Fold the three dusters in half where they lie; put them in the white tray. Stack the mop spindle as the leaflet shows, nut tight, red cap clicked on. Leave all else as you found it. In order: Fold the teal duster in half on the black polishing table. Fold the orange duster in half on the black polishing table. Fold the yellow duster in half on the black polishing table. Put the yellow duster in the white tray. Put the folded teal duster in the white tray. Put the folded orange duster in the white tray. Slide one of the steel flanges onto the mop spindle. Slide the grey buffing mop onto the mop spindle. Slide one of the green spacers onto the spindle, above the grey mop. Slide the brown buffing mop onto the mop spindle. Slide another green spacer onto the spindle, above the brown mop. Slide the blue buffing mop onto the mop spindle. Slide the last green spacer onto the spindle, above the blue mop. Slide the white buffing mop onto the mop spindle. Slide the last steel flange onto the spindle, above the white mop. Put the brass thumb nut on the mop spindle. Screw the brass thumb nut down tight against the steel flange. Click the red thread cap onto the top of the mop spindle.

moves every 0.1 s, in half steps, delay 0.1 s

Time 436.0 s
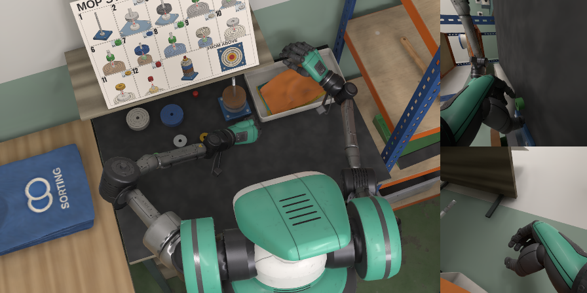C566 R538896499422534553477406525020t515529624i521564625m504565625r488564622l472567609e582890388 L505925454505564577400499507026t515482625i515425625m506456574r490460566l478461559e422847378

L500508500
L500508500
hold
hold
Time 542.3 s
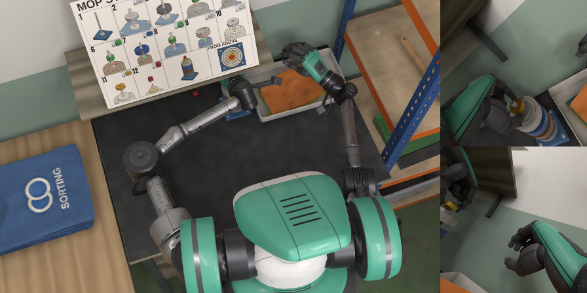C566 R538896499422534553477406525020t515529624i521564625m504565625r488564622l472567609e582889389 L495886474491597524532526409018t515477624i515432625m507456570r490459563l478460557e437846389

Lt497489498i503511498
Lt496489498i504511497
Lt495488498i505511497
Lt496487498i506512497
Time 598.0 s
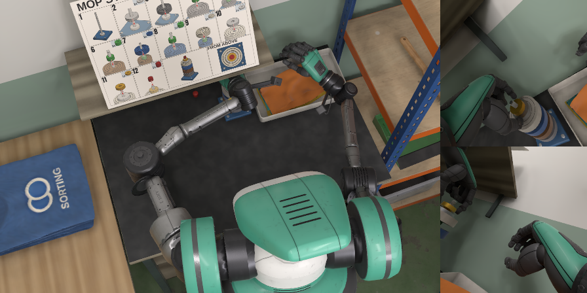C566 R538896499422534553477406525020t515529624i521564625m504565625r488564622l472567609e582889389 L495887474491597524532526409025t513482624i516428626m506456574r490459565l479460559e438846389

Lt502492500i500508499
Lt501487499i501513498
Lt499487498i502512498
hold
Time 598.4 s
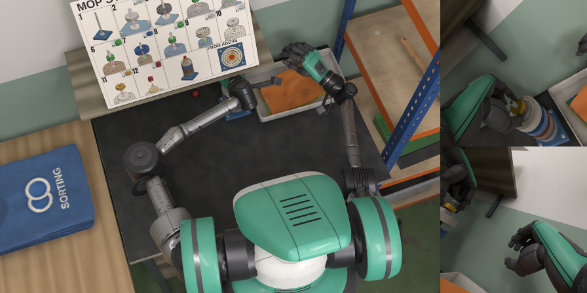C566 R538896499422534553477406525020t515529624i521564625m504565625r488564622l472567609e582889389 L495887474491597524532525409018t514477624i515433626m506456574r490459565l479460559e438846389

hold
Lt499491499
hold
hold
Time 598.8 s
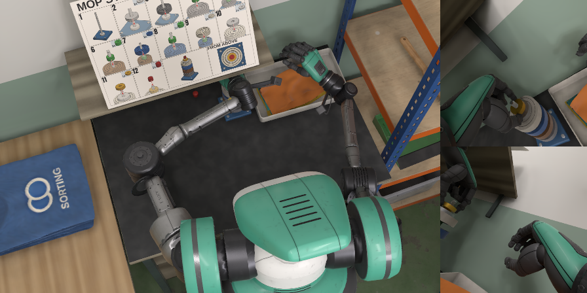C566 R538896499422534553477406525020t515529624i521564625m504565625r488564622l472567609e582889389 L495887474491597524533525409017t513476624i516433626m506456574r490459565l479460559e438846389

hold
hold
Li502511497
Lt502491498i501510497
Lt501496499i501505498
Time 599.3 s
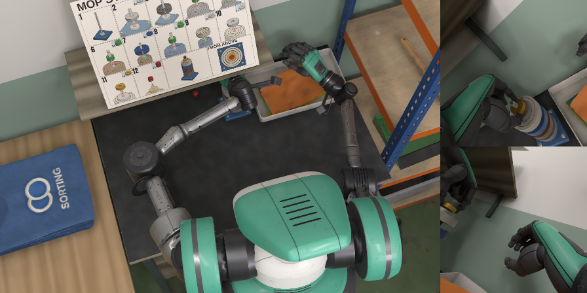C566 R538896499422534553477406525020t515529624i521564625m504565625r488564622l472567609e582889389 L495887474491597524533525409017t512476625i516433626m506456574r490459565l479460559e438846389

Lt501503500i501498500
Lt500506500i501495500
Li500496500
Lt501504500i499498500
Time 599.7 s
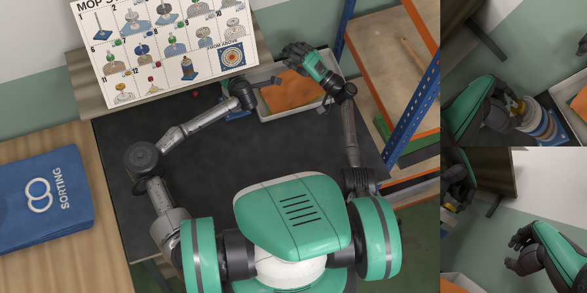C566 R538896499422534553477406525020t515529624i521564625m504565625r488564622l472567609e582889389 L495887474491597524532525409022t512480624i517429626m506456574r490459565l479460559e438846389

Lt502502500i498499500
hold
Lt500499500i501500500
Lt501498500i500498500m500501501
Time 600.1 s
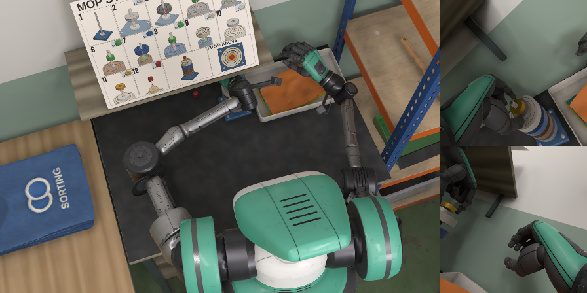C566 R538896499422534553477406525020t515529624i521564625m504565625r488564622l472567609e582889389 L495887474491597524532526409026t514483624i515428626m506456574r490459565l479460559e438846389

Lr500501501l500501501
hold
L500498500498498499500t501498500
L500498500495498497500t501498500
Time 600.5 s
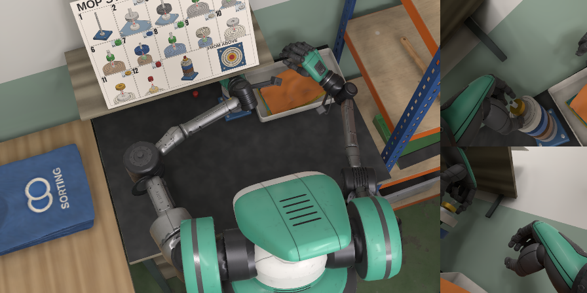C566 R538896499422534553477406525020t515529624i521564625m504565625r488564622l472567609e582889389 L495887474491597524533525409025t514482624i515426626m506456575r490460566l479461560e438846389

hold
hold
Lt500499500i499501500
Lt500495500i500505500
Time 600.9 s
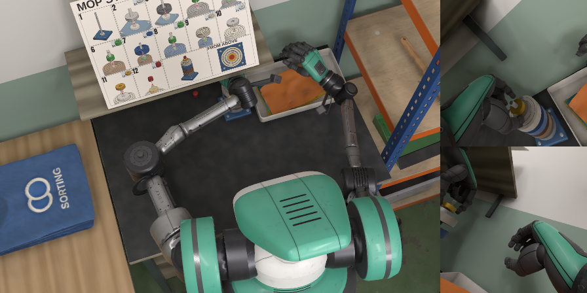C566 R538896499422534553477406525020t515529624i521564625m504565625r488564622l472567609e582889389 L495887474492597522534523409024t515480624i515426626m506456575r490460566l478461560e438846389

hold
Lt500499500i500506500
Lt500501500i500505500
L500500500t500498500i500502500
Lt501492499i501505499m500500499r500500499l500499499
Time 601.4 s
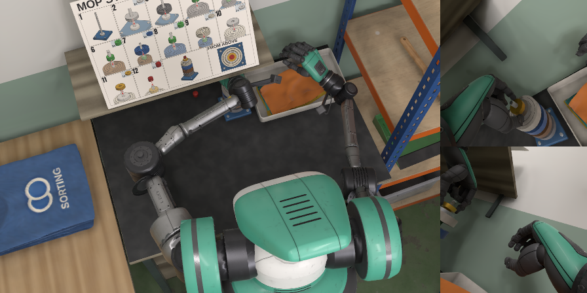C566 R538896499422534553477406525020t515529624i521564625m504565625r488564622l472567609e582889389 L495887474492597522534523409020t515479625i515432626m506457574r490460566l478461560e438846389

Lt501490498i501506498m500500497r500500497l501500497
Lt501490498i501508498l501500497
Lm500500497r500500497l501499497
Li501509498m500500497r500500497l501500497
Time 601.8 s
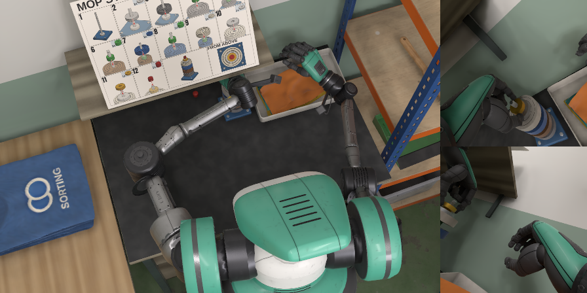C566 R538896499422534553476406525020t515529624i521564625m504565625r488564622l472567609e582889389 L495887474492597521534523409018t515477624i516432625m506456571r490460563l479461556e438846389

Lm500500497r500500497l500500498
Lt501491498m500500497r500500497l500500498
Lt501490498m500500497r500500497l500499498
Lm500500497r500499498l500499498
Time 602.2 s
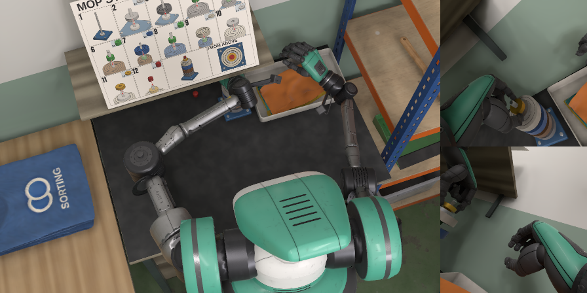C566 R538896499422534553476406525020t515529624i521564625m504565625r488564622l472567609e582889389 L495887474492597521534523409018t515477624i515432625m507456567r490460559l479460553e438846389

hold
Lm500500497r500499499l500499499
hold
Lm500499498r499499499l500499499
hold
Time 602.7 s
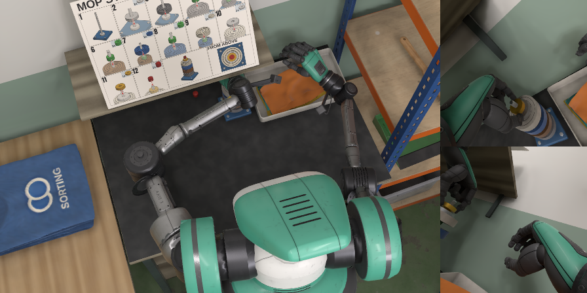C566 R538896499422534553476406525020t515529624i521564625m504565625r488564622l472567609e582889389 L495887474492597521534523409018t515477624i515432625m507455563r490458557l478458551e438846389

hold
Lr500499499
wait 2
Lt501492498i501508498m500500501r500500501l500500501
Lt500502500i500498500m500500502r500501502
Lt500505500i500495500m500500503r500501503l500501502
Ll501501502
Lt502502500i499497500m500500502r500500502
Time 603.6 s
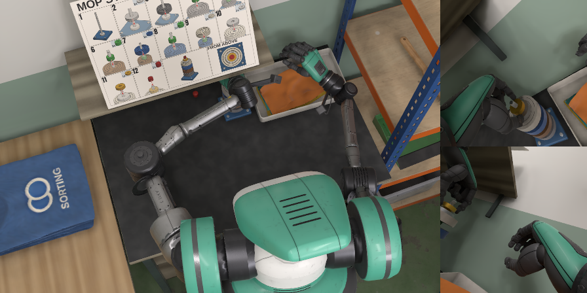C566 R538896499422534553477406525020t515529624i521564625m504565625r488564622l472567609e582889389 L495887474492597522534523409024t515481624i515428625m507455566r490459559l478459553e438846389

Lt502501500m500500502r500500502l501500502
Li499500500
Lt501496500i500504500m500500502l500500501
Lt500490499i501510499r500500501
Lt500486498i502514498l500500501
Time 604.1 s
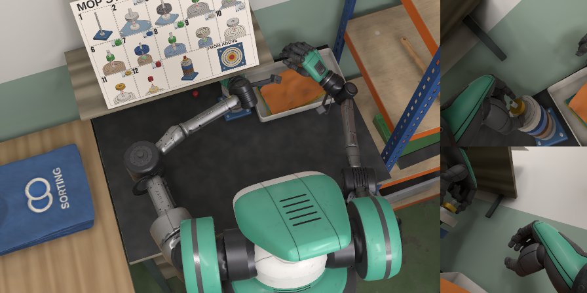C566 R538896499422534553477406525020t515529624i521564625m504565625r488564622l472567609e582889389 L495887474492597522534523409020t517478624i515431625m507456568r490459561l478459555e438846389

Lt497487498i502513498
hold
Lt496488498i503512497m500500501r500500501
Lt495487497i504512496
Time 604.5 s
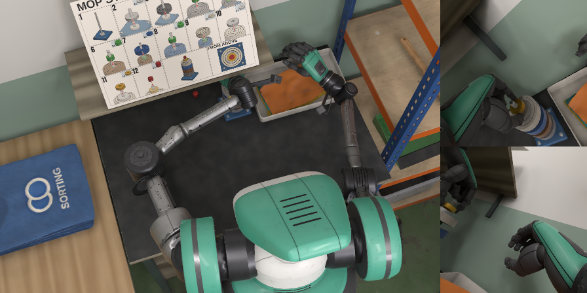C566 R538896499422534553477406525020t515529624i521564625m504565625r488564622l472567609e582889389 L495887474492597522534523409017t514477624i516432626m507456569r490459562l478459556e438846389

Lt495486497i506513496
Lt495485498i506513497
Lt496484498i505514497
Lt497484499i502514497
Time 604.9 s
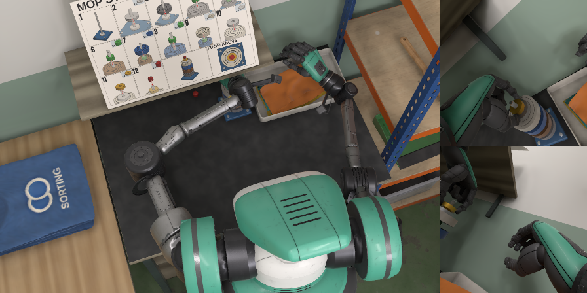C566 R538896499422534553477406525020t515529624i521564625m504565625r488564622l472567609e582889389 L495887474492597521534523409013t505473624i526435625m507456569r490459563l478459556e438846389

Li500514497
Lt496498500i503502500
Lt495501500i504498500
Lt495503500i504497500
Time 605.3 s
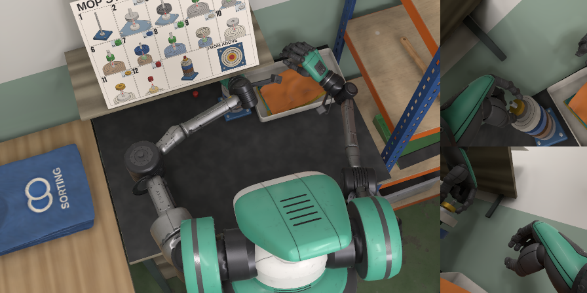C566 R538896499422534553477406525020t515529624i521564625m504565625r488564622l472567609e582889389 L495887474492597522534523409009t499471625i532438626m507456569r490459563l478459556e438846389

Lt499505500i500495500
Lt508507500i493493500
Lt515508500i485492500
Lt517506499i483494500
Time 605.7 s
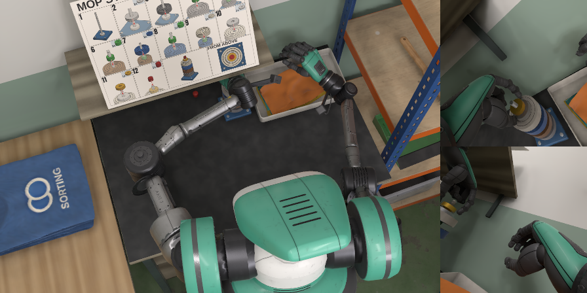C566 R538896499422534553477406525020t515529624i521564625m504565625r488564622l472567609e582889389 L495887474492597522534523409020t505478625i525430626m507456569r490459563l478459556e438846389

Lt512501499i489499500
Lt506494499i496507499
Lt502488498i501513498
Lt501486498i502514498
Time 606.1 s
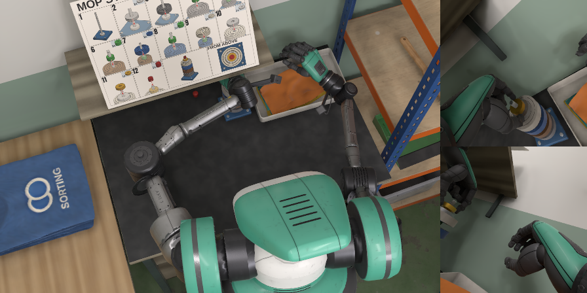C566 R538896499422534553477406525020t515529624i521564625m504565625r488564622l472567609e582889389 L495887474492597522534523409018t516477624i515433625m507456569r490459563l478459556e438846389

Lt498489498i502511498
Lt496489498i502511497
Lt495488498i503511497
Lt495487498i505512497
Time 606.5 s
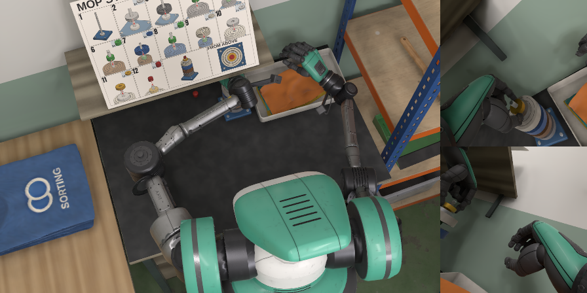C566 R538896499422534553477406525020t515529624i521564625m504565625r488564622l472567609e582889389 L495887474492597522534523409016t513476624i516433626m507456569r490459563l478459556e438846389

Lt495486498i506512497
Lt495485498i505513497
Lt496485498i503514496
Lt498485498i501514496
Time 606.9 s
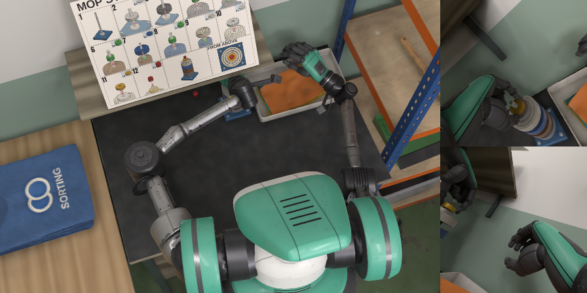C566 R538896499422534553477406525020t515529624i521564625m504565625r488564622l472567609e582889389 L495887474492597521534523409011t504472624i526436626m507456569r490459563l478459556e438846389

Li500513497
Lt495500500i504500500
Lt495503500i505497500
Lt497505500i503495500
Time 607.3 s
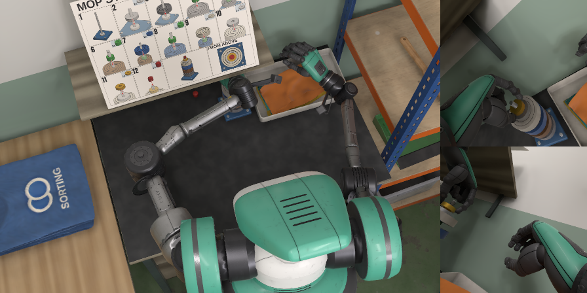C566 R538896499422534553477406525020t515529624i521564625m504565625r488564622l472567609e582889389 L495887474492597522534523409009t497471624i532438625m507456569r490459563l478459556e438846389

Lt504507500i497493500
Lt512509500i488492500
Lt517507500i483493500
Lt515503500i486497500
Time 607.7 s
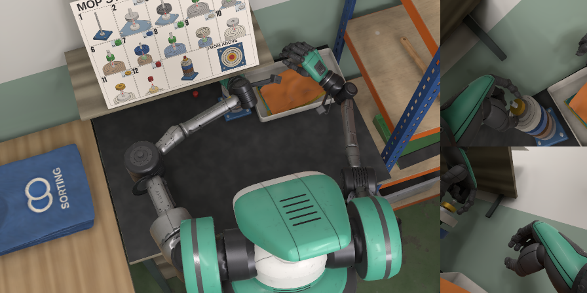C566 R538896499422534553477406525020t515529624i521564625m504565625r488564622l472567609e582889389 L495887474492597522534523409022t508480624i522428625m507456569r490459563l478459556e438846389

Lt509497499i493504500
Lt503490499i499511499
Lt501486498i502514498
Lt498488498i502512498
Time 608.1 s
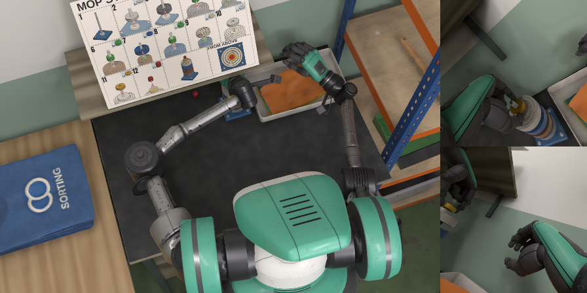C566 R538896499422534553477406525020t515529624i521564625m504565625r488564622l472567609e582889389 L495887474492597522534523409016t516476624i515433625m507456569r490459563l478459556e438846389

Lt497489498i502511497
Lt496489498i503511497
Lt495488498i505512497
Lt494487498i505512497
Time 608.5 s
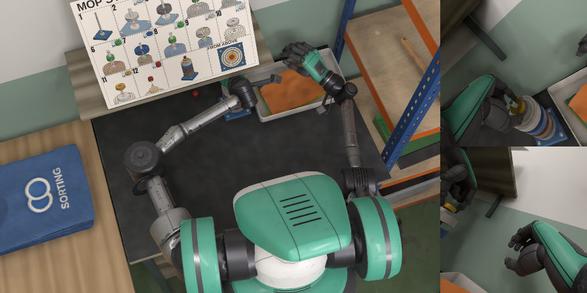C566 R538896499422534553477406525020t515529624i521564625m504565625r488564622l472567609e582889389 L495887474492597521534523409016t513475624i518433626m507456569r490459563l478459556e438846389

Lt494486498i505513497
Lt496485498i504514497
Lt497485498i502514496
Lt500485498i500514496
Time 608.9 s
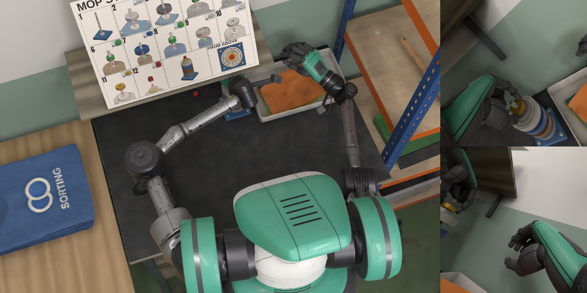C566 R538896499422534553477406525020t515529624i521564625m504565625r488564622l472567609e582889389 L495887474492597521534523409010t503471624i528437626m507456569r490459563l478459556e438846389

Lt495499500i503501500
Lt495502500i504498500
Lt496504500i504496500
Lt501506500i499494500
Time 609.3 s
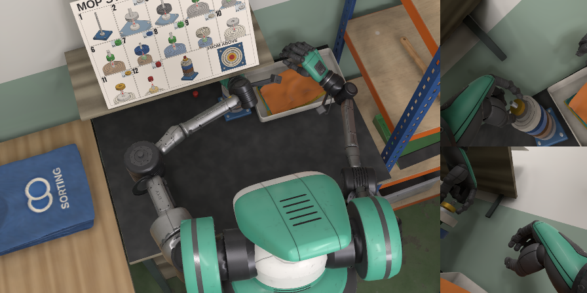C566 R538896499422534553477406525020t515529624i521564625m504565625r488564622l472567609e582889389 L495887474492597522534523409010t497472624i533437625m507456569r490459563l478459556e438846389

Lt509508500i491492500
Lt516508500i484493500
Lt517506500i484495500
Lt511500500i491501500
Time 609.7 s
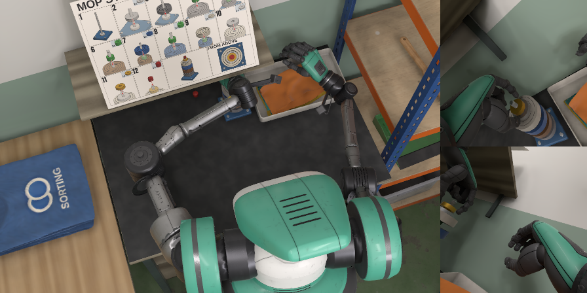C566 R538896499422534553477406525020t515529624i521564625m504565625r488564622l472567609e582889389 L495887474492597522534523409024t512481625i518428626m507456569r490459563l478459556e438846389

Lt505492499i497508499
Lt501486498i501514498
Lt498487498i502513498
hold
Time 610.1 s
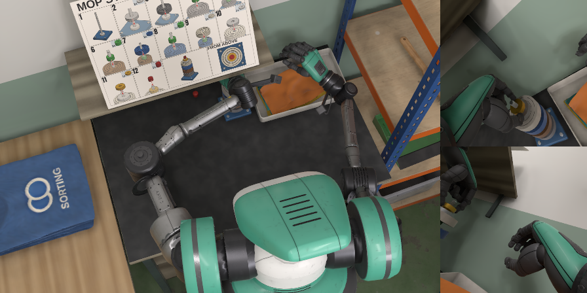C566 R538896499422534553477406525020t515529624i521564625m504565625r488564622l472567609e582889389 L495887474492597522534523409016t516476624i515433625m507456569r490459563l478459556e438846389

Lt497489498i503511497
Lt496488498i504512497
Lt494487497i505512496
Lt494486498i505513497
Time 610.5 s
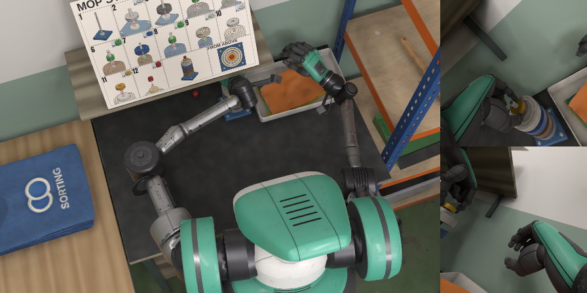C566 R538896499422534553477406525020t515529624i521564625m504565625r488564622l472567609e582889389 L495887474492597521534523409016t512475624i519433626m507456569r490459563l478459556e438846389

Lt495485498i505514497
Lt496484498i503514497
Li501514496
Lt495498500i504503500
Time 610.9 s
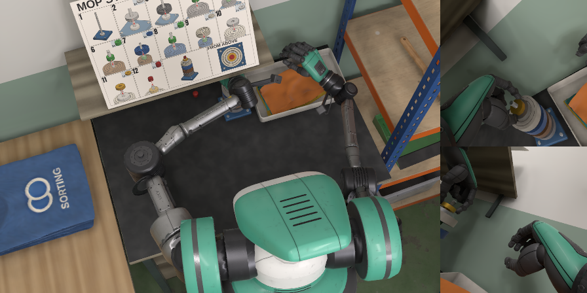C566 R538896499422534553477406525020t515529624i521564625m504565625r488564622l472567609e582889389 L495887474492597522534523409009t502470624i529437626m507456569r490459563l478459556e438846389

Lt495501500i504500500
Lt495503500i504497500
Lt498504500i501496500
Lt506507500i495493500
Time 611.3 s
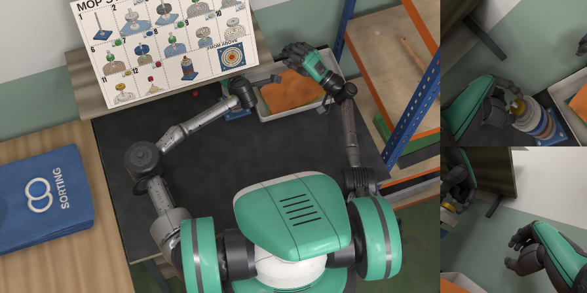C566 R538896499422534553477406525020t515529624i521564625m504565625r488564622l472567609e582889389 L495887474492597522534523409012t496473624i533435626m507456569r490459563l478459556e438846389

Lt514509500i487492500
Lt518507500i483494500
Lt514502500i488499500
Lt507495499i494505499
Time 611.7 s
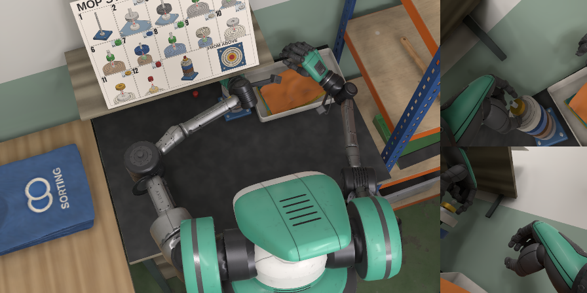C566 R538896499422534553477406525020t515529624i521564625m504565625r488564622l472567609e582889389 L495887474492597522534523409024t514481625i516428626m507456569r490459563l478459556e438846389

Lt503489498i500512498
Lt501486498i502514498
Lt498489498i502512498
Lt497489498i502511497
Lt495489498i503511497
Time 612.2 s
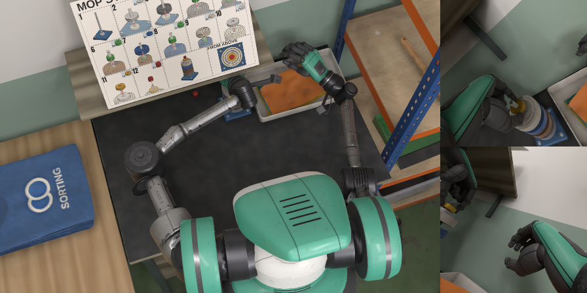C566 R538896499422534553477406525020t515529624i521564625m504565625r488564622l472567609e582889389 L495887474492597522534523409016t516476624i516433626m507456569r490459563l478459556e438846389

Lt495488498i505512497
Lt494487498i506512497
Lt494485498i505513497
Lt494485498i503514497
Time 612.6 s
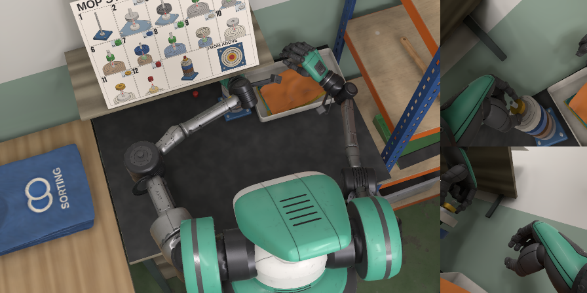C566 R538896499422534553477406525020t515529624i521564625m504565625r488564622l472567609e582889389 L495887474492597522534523409015t510475624i522434626m507456569r490459563l478459556e438846389

Lt496484498i502514497
Lt498485498i500514496
Lt494499499i504501499
Lt494502500i505498500
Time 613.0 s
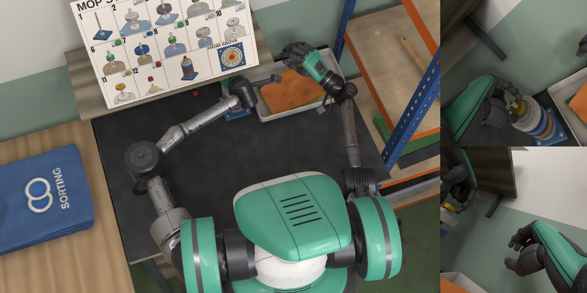C566 R538896499422534553477406525020t515529624i521564625m504565625r488564622l472567609e582889389 L495887474492597522534523409008t501470625i530439626m507456569r490459563l478459556e438846389

Lt495504500i504496500
Lt502506500i498494500
Lt511508500i490492500
Lt517508500i484493500
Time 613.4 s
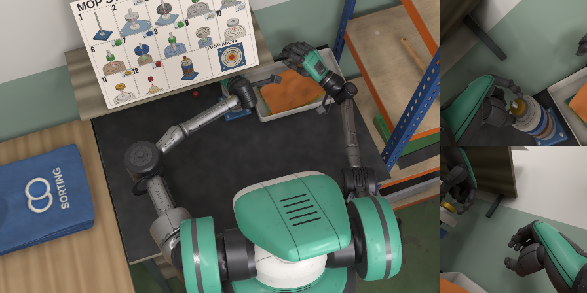C566 R538896499422534553477406525020t515529624i521564625m504565625r488564622l472567609e582889389 L495887474492597522534523409015t499475625i531433625m507456569r490459563l478459556e438846389

Lt516505500i485496500
Lt509498499i491502500
Lt504491499i498509499
Lt501486498i501514498
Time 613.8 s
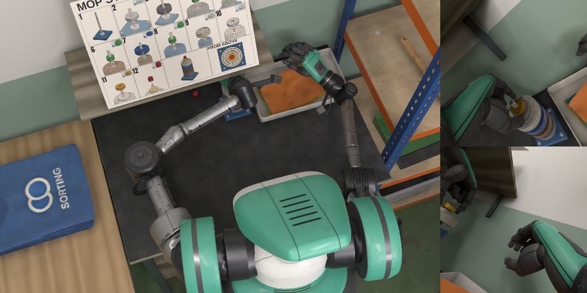C566 R538896499422534553477406525020t515529624i521564625m504565625r488564622l472567609e582889389 L495887474492597522534523409022t516479624i515429626m507456569r490459563l478459556e438846389

Lt498488498i502513498
Lt497489498
Lt496489498i503511497
Lt495488498i504511497
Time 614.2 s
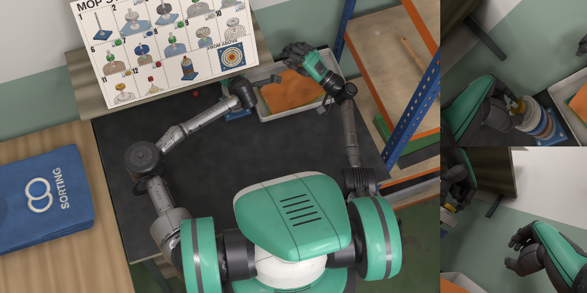C566 R538896499422534553477406525020t515529624i521564625m504565625r488564622l472567609e582889389 L495887474492597522534523409016t515476624i516433626m507456569r490459563l478459556e438846389

Lt494487497i506512496
Lt493486497i506513496
Lt492485498i505514497
Lt492484498i503514497
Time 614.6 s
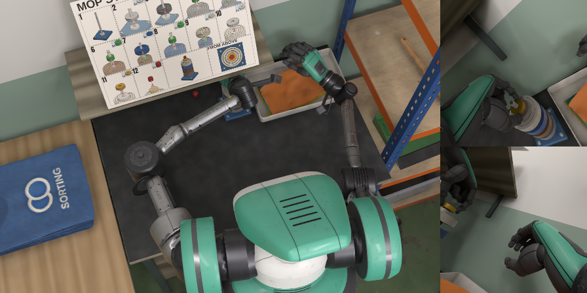C566 R538896499422534553477406525020t515529624i521564625m504565625r488564622l472567609e582889389 L495887474492597522534523409015t511475625i525434626m507456569r490459563l478459556e438846389

Lt493483498i501515497
Lt490495499i504503500
Lt490499498i505498500
Lt491500498i505496500
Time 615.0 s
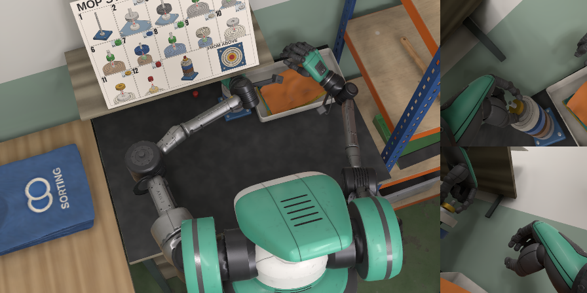C566 R538896499422534553477406525020t515529624i521564625m504565625r488564622l472567609e582889389 L495887474492597522534523409010t500472625i531438626m507456569r490459563l478459556e438846389

Lt498503499i501495499
Lt507507500i493492500
L502496499t515508500i485492500
Lt517507500i483494500
